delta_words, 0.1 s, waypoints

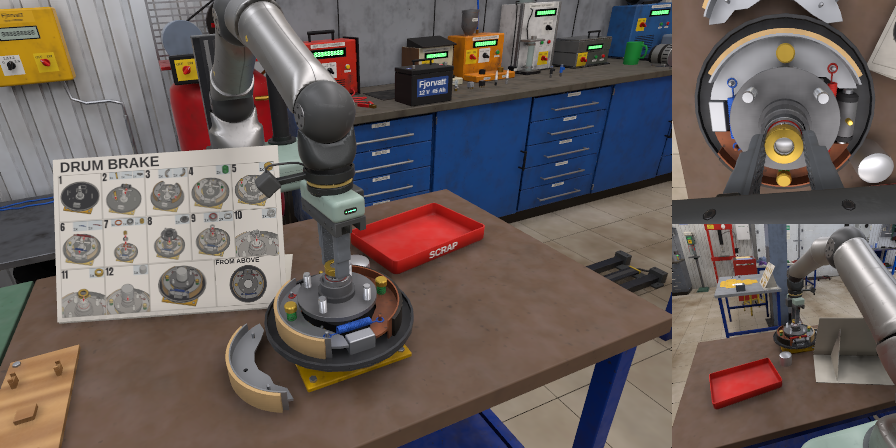R -20 340 554, 0 100 0, -46 0 89, 33. Camera 487, -3 44 90, 100 6 0

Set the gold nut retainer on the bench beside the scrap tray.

R up 8 away 1 tipaway 0 close 32
